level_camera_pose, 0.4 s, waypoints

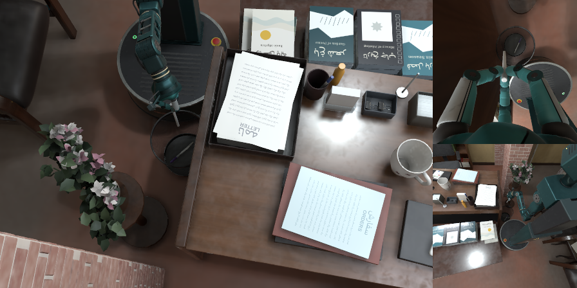R -216 1485 595, 4 98 -20, -55 19 81, 5, tips 0 -12 152, 9 5 152, -9 5 152. Camera 2159, -4 96 29, 100 4 0
R446871399504598480445519581005t500500500i500500500m500500500

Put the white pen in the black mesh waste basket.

R446881399504598480445519581000t500507497i492493496m509493494
